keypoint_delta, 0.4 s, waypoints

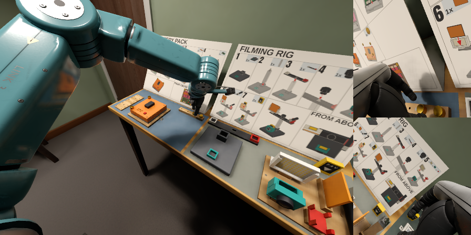R 427 134 59, 0 100 0, 41 0 91, 16, tips 15 25 125, 15 69 126, 6 43 74. L 79 315 410, 0 100 0, 9 0 -100, 15, tips 15 -25 124, 15 -68 125, 6 -43 74. Base. Head 24 41. Camera 351, 0 66 75, 100 0 0

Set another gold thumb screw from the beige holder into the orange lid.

R500500500498500496502500504t500499500i500500500m500500500 L500507500500501505500501496t500499500i500502500m500500500
